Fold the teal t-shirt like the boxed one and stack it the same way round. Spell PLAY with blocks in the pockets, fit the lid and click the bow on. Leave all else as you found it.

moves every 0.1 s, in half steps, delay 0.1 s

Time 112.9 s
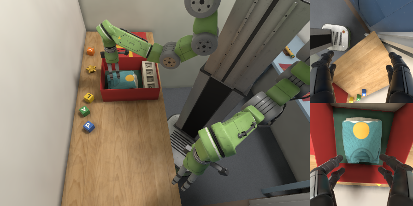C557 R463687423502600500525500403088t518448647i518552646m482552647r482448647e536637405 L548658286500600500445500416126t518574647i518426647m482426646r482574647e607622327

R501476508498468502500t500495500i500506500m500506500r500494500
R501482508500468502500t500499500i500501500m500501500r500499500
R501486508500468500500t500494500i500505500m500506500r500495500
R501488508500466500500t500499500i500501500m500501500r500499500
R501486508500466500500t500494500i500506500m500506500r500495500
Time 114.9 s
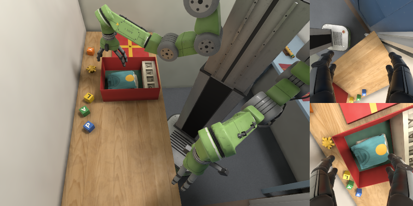C557 R460677431500600500599500483126t518427647i518573646m482573647r482427647e532628407 L548658286500600500445500416126t518574647i518426647m482426646r482574647e607622327

hold
hold
hold
hold
hold
R504498497 L504500499
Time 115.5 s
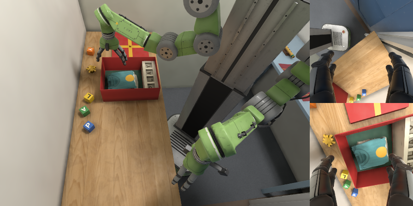C557 R460677432500600500600499490126t518426647i518574646m482574647r482426647e531628407 L548658286500600500445500416126t518574647i518426647m482426646r482574647e608622327

R503498493 L508498497 B500499498
R502498489500498500500 L513498496500498500500 B500498496
R503498485500496500500 L517498493 B500497494
R502498479 L519500491500496500500 B499496492
R504500475500496502500 L522500488500496500500 B499495490
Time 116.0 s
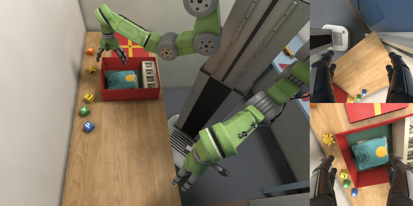C557 R460677431501600500600499491126t518426647i518574646m482574647r482426647e531628408 L548658286500600500445500416126t518574647i518426647m482426646r482574647e607622328

R503500471500494502500 L528500485500494500500 B499495488
R504500465498494500500 L533498482500494500500 B499494486
R503498459498494500500 L537500479500494500500 B499493484
R504498455500494500500 L538500477500494500500 B499492483
R504498453500492500500 L540500476500492500500 B499492481
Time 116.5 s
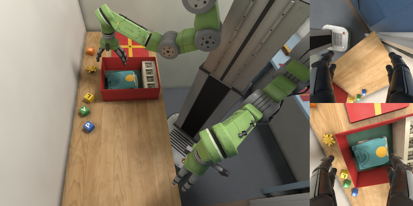C557 R460677431500600500600500491126t518426647i518574646m482574647r482426647e533629411 L549658286500600501446500416126t518574647i518426647m482426646r482574647e606622330

R503498449500492500500 L542498476498492500500 B499491480
R505498446498492500500 L546498473498492500500 B499490479
R504500442498492500500 L550498473500492498500 B498489478
R503500440500490500500 L552500470500490498500 B498489477
R505500440500490500500 L552500470500490500500 B498489476
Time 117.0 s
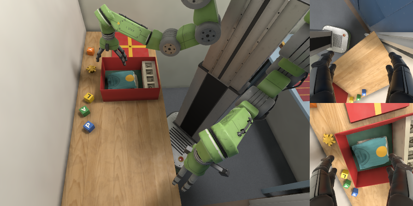C557 R459677431500600500600500490126t518426647i518574646m482574647r482426647e534629417 L549658286500600501445500416126t518574647i518426647m482426646r482574647e603622334

R505498438498490500500 L554500470500490500500 B499489476
R505498436498490500500 L553498468500490500500 B499489475
R504498434500490500500 L555498468500490498500 B498489475
R504500434500490500500 L555500468500490498500 B498489475
R505500438498490500500 L555500470500490500500 B498489475
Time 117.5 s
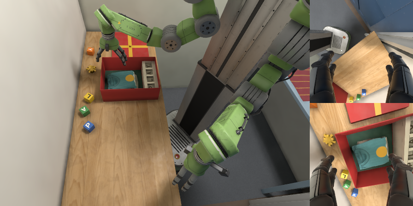C557 R459677431500600501600500491126t518426647i518574646m482574647r482426647e535630424 L549658286500600501446501416126t518574647i518426647m482426646r482574647e598622338

R505498440498490500500 L554498470498490500500 B499489476
R505498440498490500500 L552500470498490498500 B498489476
R503498440498490500500 L550500471500490498500 B498489477
R504500442498492500500 L548498471500492500500 B498490478
R505498446500492500500 L546498473500492500500 B499491479
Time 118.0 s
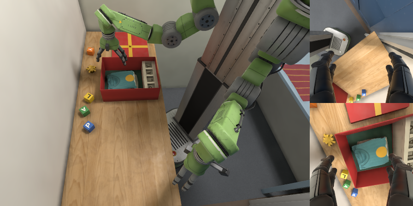C557 R460677431500600500600500491126t518426647i518574646m482574647r482426647e535631433 L549658286500600501446500416126t518574647i518426647m482426646r482574647e593621343

R505498448500492500500 L544500474500492500500 B499491480
R504498453498492500500 L540500476500492500500 B499491481
R502500457498494500500 L537500479500494498500 B499492483
R503498463500494500500 L535498481500494498500 B499493484
R504498465500494500500 L531498482498494500500 B499494486
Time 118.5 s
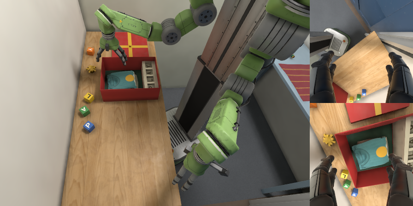C557 R459677431500600500600500490126t518426647i518574646m482574647r482426647e534631439 L548658286500600501446501416126t518574647i518426647m482426646r482574647e589621346

R503498469 L528498485498496500500 B499495488
R504500475498496500500 L522500488500496500500 B499495490
R502498479 L518500489 B500496492
R501498486500498500500 L513500492500498500500 B500497494
R501500492500498500500 L509498496 B500499496
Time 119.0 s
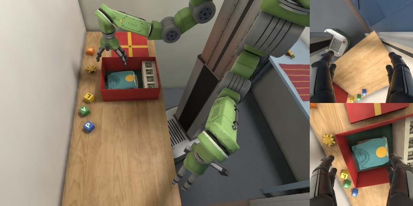C557 R460677431500600500600500490126t518426647i518574646m482574647r482426647e534631443 L548658286500600501445500416126t518574647i518426647m482426646r482574647e586620348

R501500496
L504498499
hold
hold
hold
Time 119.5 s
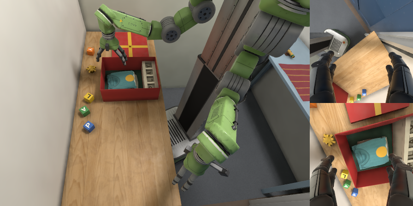C557 R460677431500600500600500490126t518426647i518574646m482574647r482426647e534631443 L548658286500600501445500416126t518574647i518426647m482426646r482574647e585620349

hold
hold
Le500506498
Re500500500 Le497514496
hold
hold
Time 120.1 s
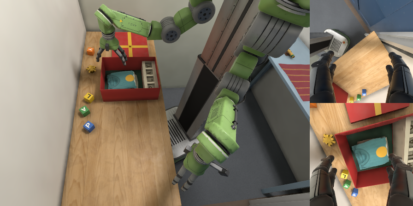C557 R460677431500600500600500490126t518426647i518574646m482574647r482426647e534631443 L548658286500600500445500416126t518574647i518426647m482426646r482574647e585622348

hold
hold
B500498495
B499493482
B497486465
B496479450
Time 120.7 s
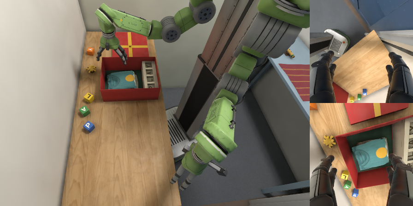C557 R460677434500600500599500488126t518426647i518574646m482574647r482426647e534631445 L546658287500600501444500417126t518574647i518426647m482426646r482574647e583622349

B495474438
B494471431
B494471431
B494473435
B495477444
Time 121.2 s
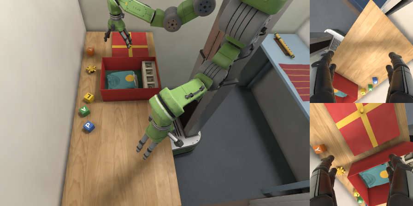C557 R465677475500600500594500467126t518426647i518574646m482574647r482426647e540631469 L516658313500600500427500432126t518574647i518426647m482426646r482574647e567622364

B496483458
B498490475
hold
hold
hold
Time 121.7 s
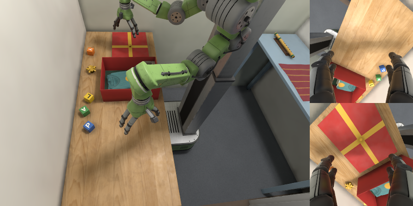C557 R473677498500600500589500455126t518426647i518574646m482574647r482426647e546631482 L503658331500600500418500442126t518574647i518426647m482426646r482574647e559622374

hold
hold
hold
hold
hold
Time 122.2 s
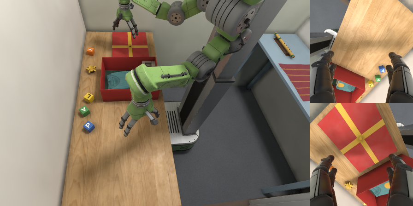C557 R472677497500600500589500455126t518426647i518574646m482574647r482426647e546631481 L502658329500600501419500442126t518574647i518426647m482426646r482574647e559622374

hold
hold
hold
hold
hold
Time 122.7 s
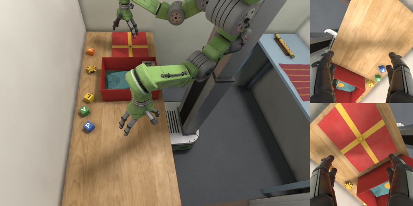C557 R472677497500600500589500455126t518426647i518574646m482574647r482426647e546631481 L502658329500600501419500442126t518574647i518426647m482426646r482574647e559622374

hold
hold
hold
hold
hold
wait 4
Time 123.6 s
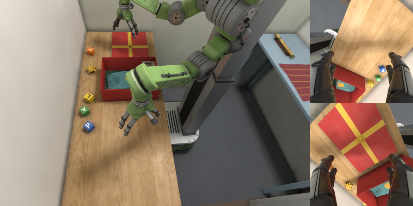C557 R472677497500600500589500455126t518426647i518574646m482574647r482426647e546631481 L502658330500600500419500442126t518574647i518426647m482426646r482574647e559622374

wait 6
R496500499t500502501i500497501m500498501r500502501 L492506503500494500500t500498500i500503501m500503501r500497501
R486502499500498502500t500508502i500489503m500489503r500511503 L481514506500490500500t500492502i500512504m500512504r500488504
R475504496501496504500t500504500i500496500m500496500r500504500 L465522506500484502500t500496500i500505500m500505500r500496500e482510491
R469506495499494504500t500509503i500485504m500485504r500515504e490502502 L455528508500478502500t500490503i500516504m500516504r500484504e478512490
R462506495499494504500t500498498i500502498m500504498r500496498e490496502 L447534510500472502500t500502499i500496498m500496498r500504498e474514489
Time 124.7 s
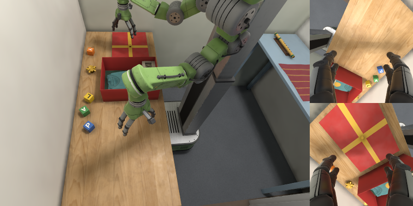C557 R469677497499600500590501456119t518432648i518567648m482567649r482433649e544632482 L498661330500600501423500436120t518569648i518433649m482433649r482567649e557624373

R459506495501494506500t500501498i500499498m500500498r500500498 L445538512500470502500t500497499i500499498m500500498r500501498
R459506495501492506500t500499498 L443538512501470504500t500501498r500504497
R460506495499492506500t500505499i500497498m500497498r500503498 L443536512501468504500t500496498i500502498m500503498r500497498
R462506495499494506500t500505500i500496500r500503499 L445534512501468504500t500496499i500508499m500503499r500492499
R462506495499494506500t500508500i500495500m500494500r500506500 L449532511501470504500t500492500i500506500m500506500r500494500
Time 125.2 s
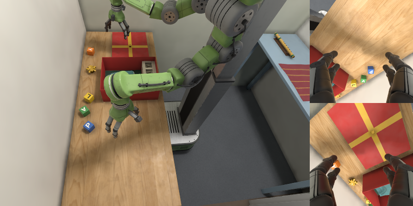C557 R457680495494600500593505463112t518436647i518563646m482564647r482436647e535632483 L482672334499600501445500416113t518565647i518436647m482436647r482564647e546631369

R465506496499492506500t500509500i500494500m500495500r500505500 L451530511501470504500t500491500i500504500m500505500r500495500
R465508496501492506500t500509500i500492500m500493500r500507500 L453528511501468504500t500491500i500505500m500507500r500495500
R467508496501494506500t500507500i500494500r500510500 L455526512501468504500t500493500
R469506495499494506500t500505500i500494500m500493500r500507500 L457522512500470502500t500494500i500507500m500507500r500494500
R471506495499492506500t500505500i500494500r500505500 L461520511500470502500t500494500r500495500
